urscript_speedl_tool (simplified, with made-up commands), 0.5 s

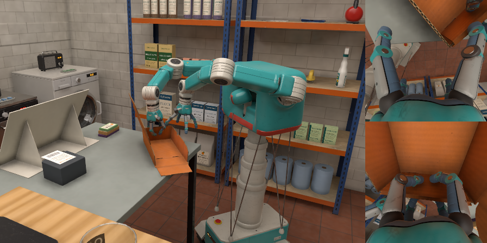R -120 583 1449, 13 99 4, -89 10 45, 17, tips 0 -15 120, 18 0 120, 0 15 120, -15 0 120. L 3 562 1486, -11 99 -2, -95 -12 -28, 126, tips 0 88 114, 80 0 119, 0 -80 119, -80 0 119. Base. Camera 1424, 1 34 94, 100 -2 0

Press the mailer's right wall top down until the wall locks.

right: speedl(in_tool([0.000, 0.000, 0.000, 0.00, 0.00, 0.00]), a=5)
right: rq_move(253)
right: set_thumb([0.000, 0.000, 0.000])
right: set_index([0.000, 0.000, 0.000])
right: set_middle([0.002, 0.000, 0.000])
right: set_ring([0.000, 0.000, 0.000])
left: speedl(in_tool([0.001, 0.000, 0.003, 0.00, 0.00, 0.00]), a=5)
left: rq_move(0)
left: set_thumb([0.000, -0.020, 0.004])
left: set_index([0.000, 0.000, 0.000])
left: set_middle([0.000, 0.000, 0.000])
left: set_ring([0.000, 0.000, 0.000])
set_base([0.000, 0.000, 0.000])
